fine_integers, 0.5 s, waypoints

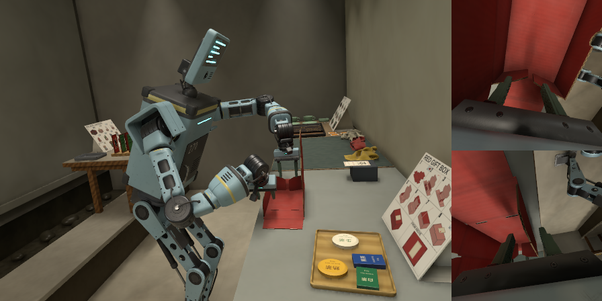R 438 -131 66, 0 62 -78, -100 -4 -3, 50. L 505 98 83, 2 -1 -100, -100 -5 -2, 60. Base. Camera 683 -1320 546, -31 93 -22, 95 29 -11
43783,-13065,6635,-18751,17831,6186,5023,50488,9787,8258,-22688,21566,-365,6025,0,0,0

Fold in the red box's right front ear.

49134,-18891,6617,-18793,17539,5564,5023,50072,10017,6337,-22744,21632,-107,6201,9,5,1
